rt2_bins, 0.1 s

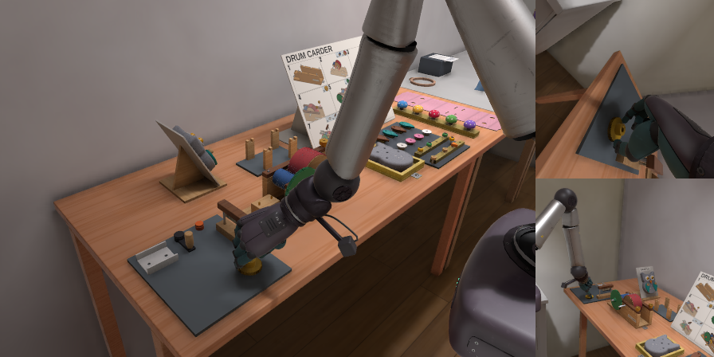R 502 133 23, 50 -13 -86, 25 97 0, 20, tips 15 22 124, 15 71 125, 7 43 74, -10 40 66, -21 39 60. Base. Camera 99 561 556, 55 -65 -52, -76 -65 0

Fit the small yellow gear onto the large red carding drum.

0 128 128 128 128 128 128 205 128 130 128 128 125 128 128 128 128 128 128 128 128 128 128 128 128 128
